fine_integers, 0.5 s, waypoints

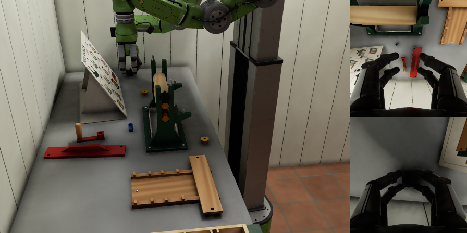R 349 -443 26, 0 0 -100, 100 2 0, 23, tips 19 -19 146, 18 20 146, -18 20 146, -18 -20 146. L 422 180 297, 0 1 -100, 14 99 1, 42, tips 19 29 146, 18 -29 146, -18 -29 146, -18 29 147. Base. Camera 548 1369 763, -20 -85 -49, -97 24 -1
34932,-44317,2611,-22018,-22402,-65,2337,1852,-1933,14586,1842,2003,14557,-1842,2006,14592,-1842,-2014,14586,42213,18028,29715,-2243,-31315,-178,4173,1887,2909,14648,1842,-2864,14622,-1842,-2863,14634,-1842,2850,14680,0,0,0

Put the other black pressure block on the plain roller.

38434,-44639,10886,-20555,-23773,-65,838,1859,-736,14137,1842,201,13907,-1842,104,13841,-1842,-115,13836,42206,18040,29714,-2243,-31307,-173,4159,1883,2915,14646,1842,-2891,14615,-1842,-2871,14628,-1842,2851,14677,-11,16,1
